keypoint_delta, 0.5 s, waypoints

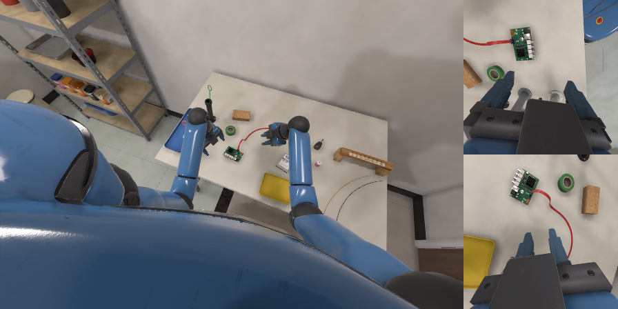R 160 726 454, -38 88 29, -9 -35 93, 30. L -85 733 426, 17 98 6, -72 16 -68, 94. Camera 901, 0 89 46, 100 0 0

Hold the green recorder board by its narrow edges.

R465565492425451520471469518 L568553561535477434490513474
